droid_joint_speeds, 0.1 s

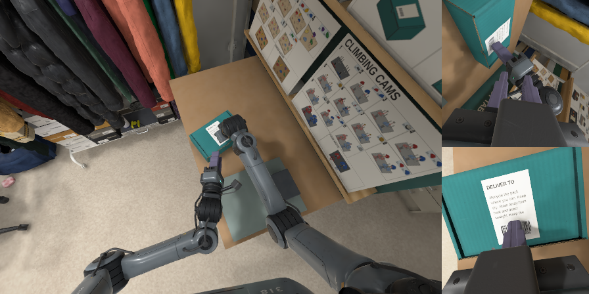R joints 15 -7 -13 81 -4 -80 -9, 561 -70 90, 27 14 -95, 46 -89 0, 0. L joints 12 19 -81 109 65 -33 111, 425 -25 200, 92 -23 -32, 37 20 91, 26. Torso joints 767. Base. Head -9 69. Camera 215 -8 855, 36 -5 -93, -15 -99 0

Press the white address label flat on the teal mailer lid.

[-0.05, 0.01, 0.00, -0.02, 0.00, 0.07, 0.00, 1.00, -0.01, 0.00, -0.01, 0.00, 0.01, 0.00, 0.00, 0.72, 0.000, 0.000, 0.000, 0.00, 0.00, 0.00]
